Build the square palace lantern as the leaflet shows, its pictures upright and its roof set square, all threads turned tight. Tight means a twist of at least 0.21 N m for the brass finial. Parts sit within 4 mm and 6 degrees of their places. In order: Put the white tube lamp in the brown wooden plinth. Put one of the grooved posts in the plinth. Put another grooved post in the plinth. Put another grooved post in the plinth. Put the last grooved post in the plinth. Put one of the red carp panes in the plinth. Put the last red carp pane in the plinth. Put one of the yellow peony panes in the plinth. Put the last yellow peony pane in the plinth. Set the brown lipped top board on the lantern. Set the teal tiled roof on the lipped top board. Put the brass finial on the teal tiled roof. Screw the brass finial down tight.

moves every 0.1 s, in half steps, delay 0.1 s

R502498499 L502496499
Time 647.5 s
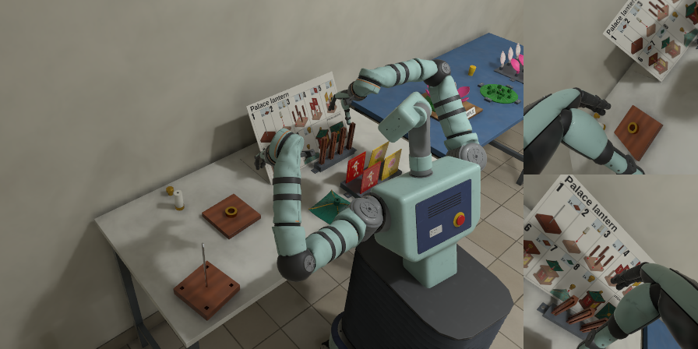C540 R575722590500600500450500587080t513490603i518589604m503590605e654688602 L513720507500600500549500413081t513510603i518411604m503410605e529726433

R502494499 L502498499
R504488499e504488493
R505482497e507476487 L504498501e499492496
R505476495e508468485 Le500488492
R505472495502500500500e508466485 Le500486490
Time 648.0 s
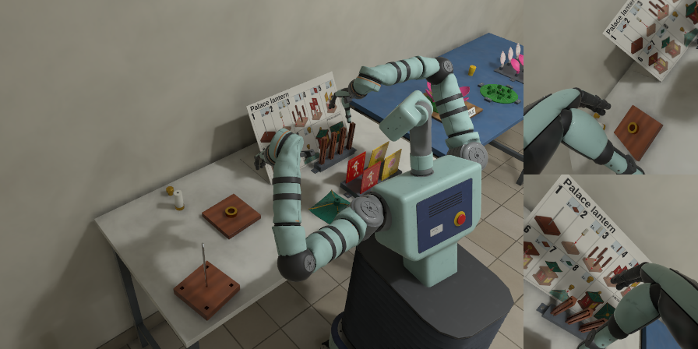C540 R575720590500600499450501587080t513490603i518589604m503590605e655685601 L513720508500600500549500413081t513510603i518411604m503410605e529725433

R504470499e508462485 Le503482488
R502466500e508458485 L502498500e503480486
R502462500500500502500e508456485 Le504476484
R504460499e508454483 Le506474483
R504458499e506454483 Le506472483
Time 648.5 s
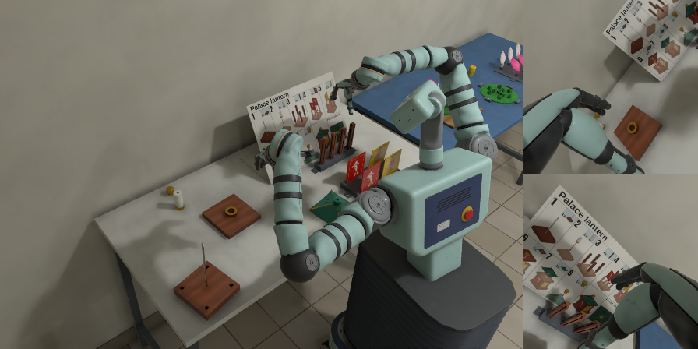C540 R575711589500600500451500587080t513490603i518589604m503590605e657673596 L513720508500600500549500413081t513510603i518411604m503410605e530720429

R502458500e504454482 Le506472483
R502458500e504454482 Le506472483
R502458500e504454482 Le506472485
R504458501e504456484 Le506470485
R504460501e501458486 Le506470485
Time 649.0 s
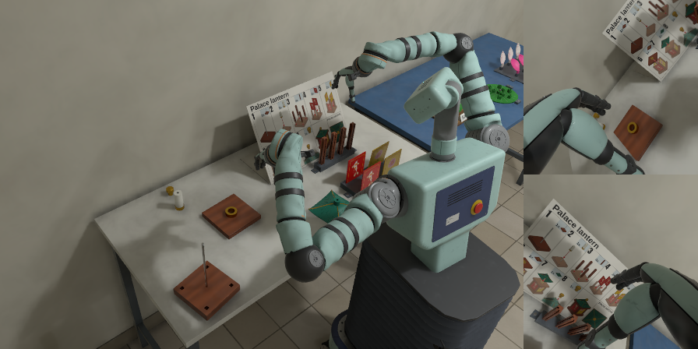C540 R575699589500600500451500587080t513490603i518589604m503590605e659660590 L513720508500600500549500413081t513510603i518411604m503410605e532712424

R502464500500500500500e501458486 Le505470487
R502468500e499462485 L502496499e505472489
R502472500e500468490 Le504476491
R501476502e500474492 L502494499e504482493
R503478503e500480492 Le501486494
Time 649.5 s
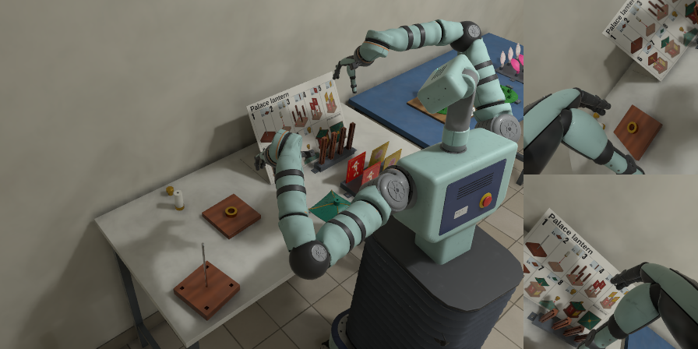C540 R575691589500600500450500587080t513490603i518589604m503590605e660649587 L513720507500600500549500413081t513510603i518411604m503410605e534705420

R504486501e499486494
R502490500e497492495 L504494499
R502494499498500500500e497496497
hold
hold
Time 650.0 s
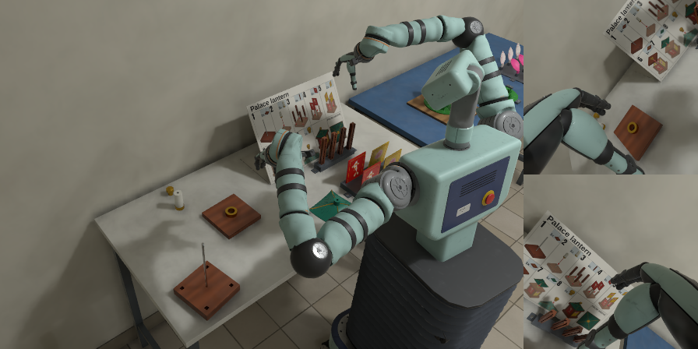C540 R575689590500600499451501587080t513490603i518589604m503590605e660645585 L513720507500600500549500413081t513510603i518411604m503410605e534702419

hold
B500504503
B499512510
B498522519
B497531527
B496540534
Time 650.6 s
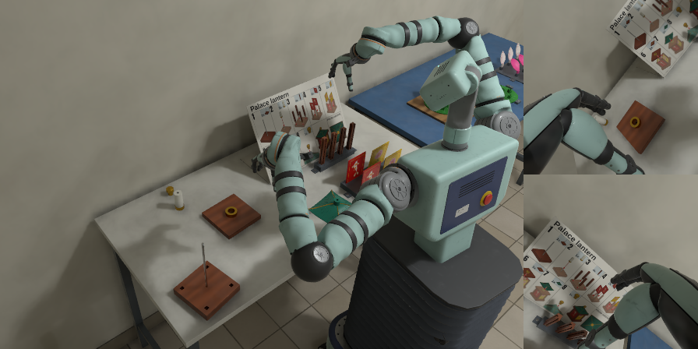C540 R571689588500600499449501586080t513490603i518589604m503590605e653645583 L511719504500600499551500414081t513510603i518411604m503410605e532702412

B496548541
R499496496 B495555547
L500498498 B494560551
B493564554
B492565556
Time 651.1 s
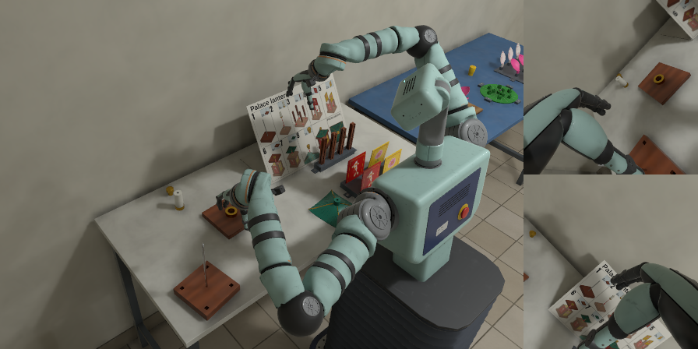C540 R532689555500600499435501576080t513490603i518589604m503590605e617645566 L487720462500600500565500424081t513510603i518411604m503410605e525702379

B492566557
B493566556
B493564554
B493559551
B494554546
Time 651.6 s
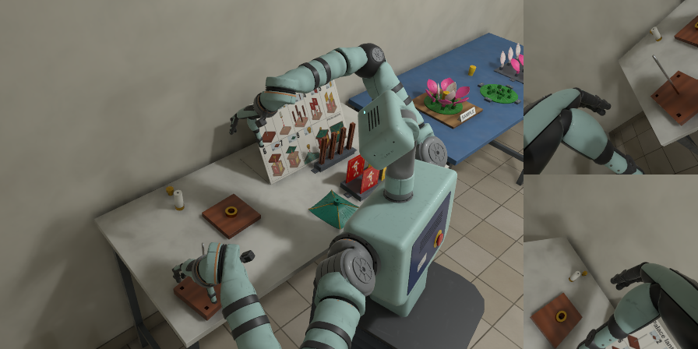C540 R496689511501600499421501562080t513490603i518589604m503590605e574645536 L470720411500600500579500438081t513510603i518411604m503410605e524702333

B496547540
B497539534
B497531526
B498521518
B499511509
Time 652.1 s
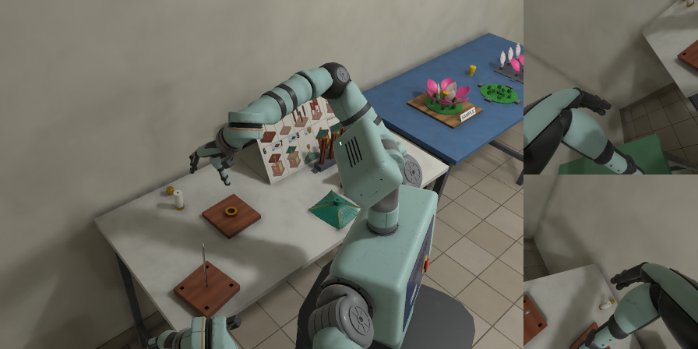C540 R473689469501600500412501548080t513490603i518589604m503590605e550645511 L464720366500600500588500452081t513510603i518411604m503410605e529702303

hold
hold
hold
hold
hold
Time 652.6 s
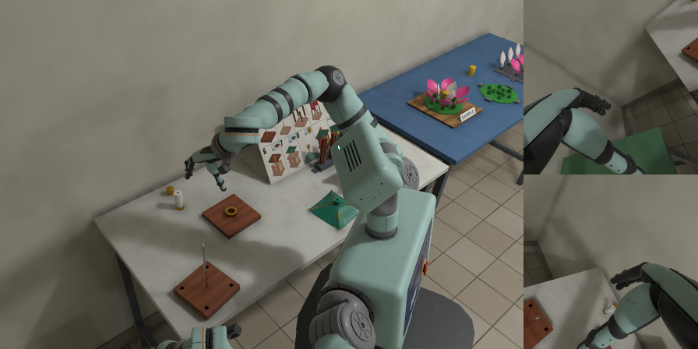C540 R472689466501600499412501547080t513490603i518589604m503590605e547645508 L465720363500600500588500453081t513510603i518411604m503410605e530702299

hold
hold
hold
hold
R502498500498502500500
